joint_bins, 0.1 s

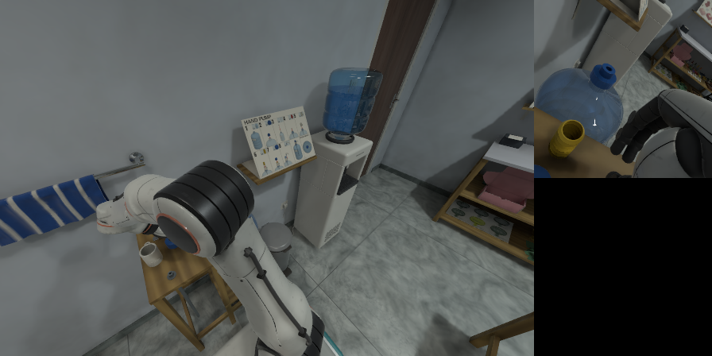R joints -27 18 106 -61 96 106, 523 90 73, 0 -2 -100, -9 -100 2, 23, tips 22 44 176, 33 88 177, 9 88 177, -14 57 93, -30 56 84. Torso joints 396. Base. Camera 11 105 698, 64 -48 -60, -60 -80 0

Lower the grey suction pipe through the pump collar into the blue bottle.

117 125 132 129 122 126 29 128 135 126 127 124 127 128 124 126 128 129 126 127 128 127 128 128 128 128
